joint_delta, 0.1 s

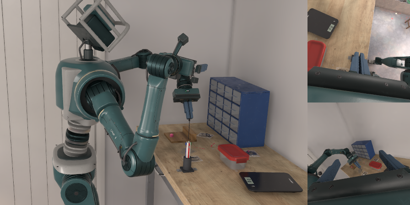R joints 24 56 52 118 -62 89 2, 319 -362 1401, 67 74 -7, 73 -67 -15, 110. L joints 101 21 -97 95 -67 52 -24, 448 -78 1128, 0 -58 -81, -100 2 -1, 3. Torso joints 487. Base. Camera -115 -1514 1576, 26 93 -25, 96 -26 3

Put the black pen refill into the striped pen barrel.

L494500496502493494501497 B500500500
